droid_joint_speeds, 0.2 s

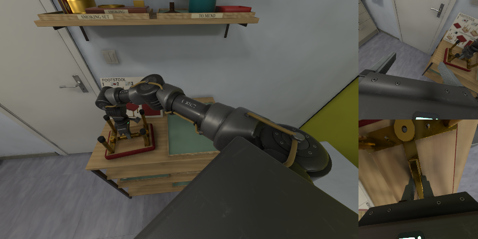R joints 87 0 -112 45 -71 13 75, 643 -109 894, 0 0 -100, -89 45 0, 19. L joints 2 108 27 138 -55 -6 -47, 473 393 1266, 79 -17 -59, -27 -96 -9, 110. Torso joints 790. Base. Head -41 46. Camera 111 -52 1487, 52 -45 -72, -66 -76 0

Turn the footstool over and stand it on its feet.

[-0.06, 0.01, 0.22, -0.08, -0.14, -0.17, -0.13, 1.00, 0.00, -0.02, -0.01, 0.01, 0.00, -0.02, -0.01, 0.00, 0.007, 0.000, 0.000, 0.00, 0.00, 0.00]
